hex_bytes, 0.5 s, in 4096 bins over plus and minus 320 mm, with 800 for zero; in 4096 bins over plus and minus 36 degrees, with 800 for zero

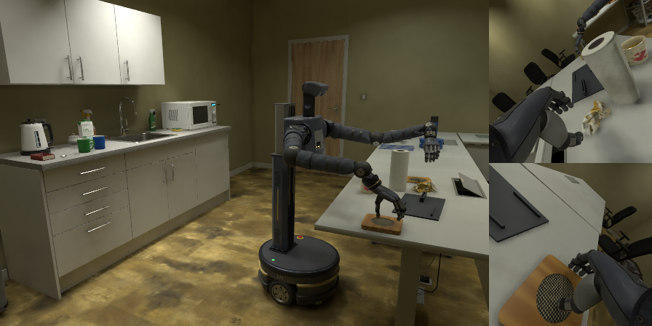R 590 517 1301, 5 100 2, 91 -4 -40, 65, tips 15 7 125, 21 88 126, 4 87 126, -13 84 123, -29 90 109. L 1032 406 1850, -9 97 -23, 37 24 90, 53, tips 15 -13 125, 21 -80 126, 4 -81 126, -12 -81 122, -28 -83 109. Base. Camera 1320, 0 22 98, 100 2 0

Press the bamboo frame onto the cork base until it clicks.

80978089383679E8030008007CC7FA8018337F78008497FD80084B7FA80B8307E780080080080080080073D800800800800800800800800800800800800800800800800800800
